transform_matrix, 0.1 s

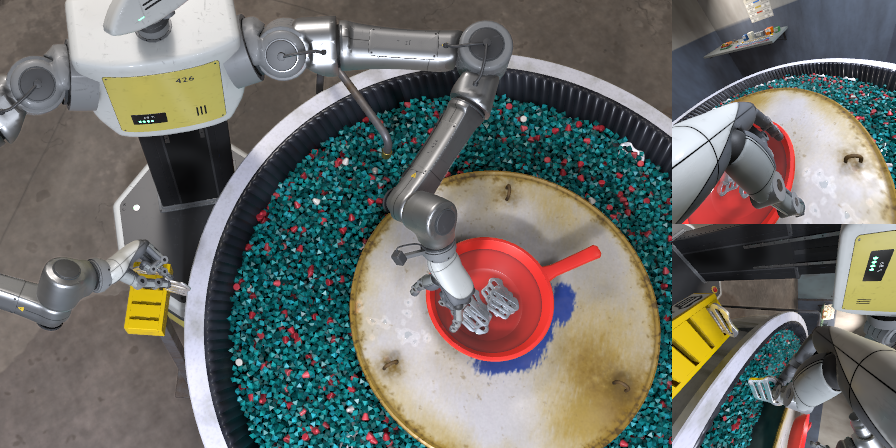R 430 -68 225, 37 67 -64, -91 41 -9, 0, tips 17 41 134, 18 56 136, 7 49 67, -11 46 60. L 607 440 268, 13 -23 -97, -80 -60 4, 59, tips 10 0 134, 16 -102 136, 7 -47 80, -11 -43 71. Base. Camera 1008 78 1885, -35 12 -93, 20 98 5
right matrix: -0.198 -0.909 0.366 0.430 -0.617 0.405 0.674 -0.068 -0.761 -0.092 -0.642 0.225; gripper: 0.000; thumb: 0.017 0.041 0.134; index: 0.018 0.056 0.136; middle: 0.007 0.049 0.067; ring: -0.011 0.046 0.060
left matrix: 0.592 -0.795 0.128 0.607 -0.763 -0.605 -0.227 0.440 0.258 0.037 -0.966 0.268; gripper: 0.059; thumb: 0.010 0.000 0.134; index: 0.016 -0.102 0.136; middle: 0.007 -0.047 0.080; ring: -0.011 -0.043 0.071
base: 0.000 0.000 0.000

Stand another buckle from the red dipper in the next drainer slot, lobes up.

right matrix: -0.045 -0.925 0.377 0.398 -0.676 0.307 0.670 -0.108 -0.736 -0.225 -0.639 0.216; thumb: 0.019 0.061 0.126; index: 0.022 0.035 0.126; middle: 0.007 0.048 0.068
left matrix: 0.593 -0.804 0.050 0.605 -0.799 -0.595 -0.084 0.477 0.097 0.009 -0.995 0.266; thumb: 0.010 0.001 0.134
